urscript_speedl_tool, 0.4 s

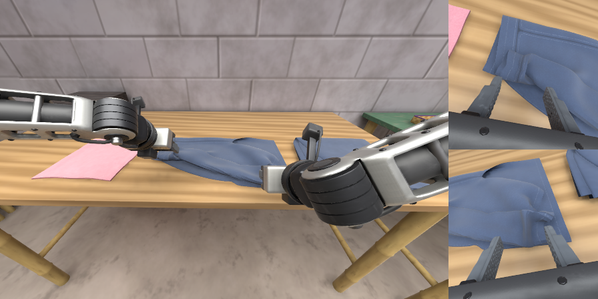R 132 258 284, 2 61 79, 100 0 -2, 60. L -184 251 388, 1 73 68, 100 0 -2, 61. Base. Head 0 33. Camera 1130, 0 54 84, 100 0 0

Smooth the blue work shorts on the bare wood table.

speedl(in_tool([0.007, 0.000, -0.031, 0.01, -0.17, 0.01]), a=5) # right
rq_move(115) # right
speedl(in_tool([-0.004, 0.001, -0.032, 0.00, -0.10, 0.00]), a=5) # left
rq_move(115) # left
set_base([0.000, 0.000, 0.000])
set_head([0.00, 0.00])
